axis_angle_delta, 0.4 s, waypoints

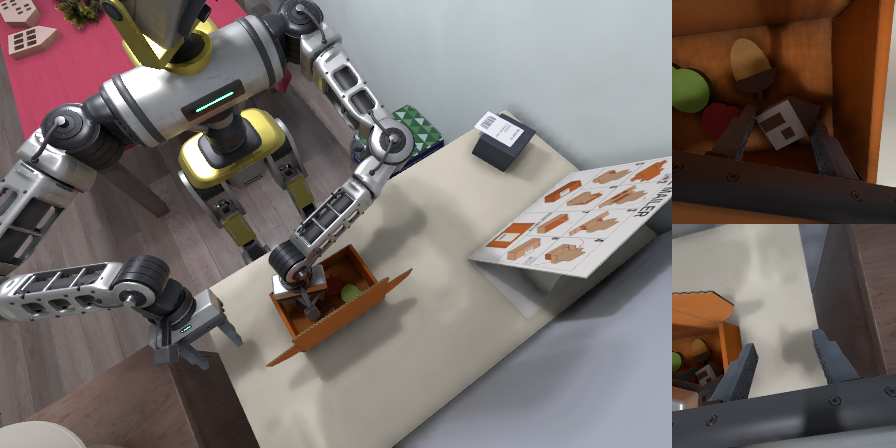R 444 -240 181, 50 -1 -86, 0 -100 0, 60. L 422 -55 38, 12 -5 -99, -38 -93 0, 59. Base. Camera 611 -49 800, -37 20 -91, 57 82 -5

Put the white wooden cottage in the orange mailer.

right position: 0.0 0.0 0.0
left position: 0.1 0.1 -1.6; rotation: -0.59 -0.69 -0.42 0.2; gripper: 5.1
base: 0.0 0.0 0.0
